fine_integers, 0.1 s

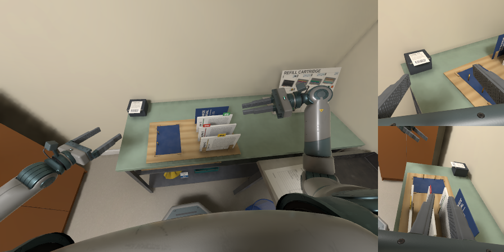R 524 -333 289, 26 87 -41, 96 -25 9, 26. L 529 327 210, 80 -50 -33, -49 -87 12, 128. Base. Head -8 53. Camera 127 -10 737, 60 -8 -80, -14 -99 0
52356,-33317,28871,-17244,-14165,-11947,2637,52850,32666,21026,22352,-4807,15271,12800,0,0,0,-1394,9235

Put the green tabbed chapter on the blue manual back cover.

54433,-34358,26308,-17009,-14592,-11317,2637,52623,32256,19964,22104,-6739,14376,12800,-2,20,3,-1391,9232
